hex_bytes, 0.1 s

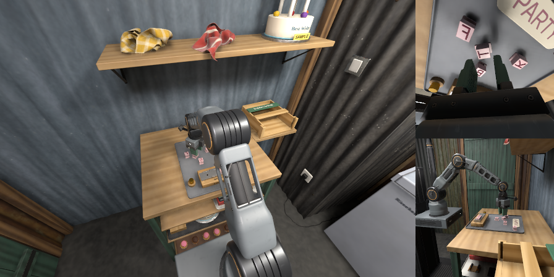R -59 604 574, 0 100 1, 49 -1 87, 32. Base. Camera 1523, 0 67 74, 100 0 0

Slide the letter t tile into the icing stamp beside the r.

8007FF8698008007F3990800800800
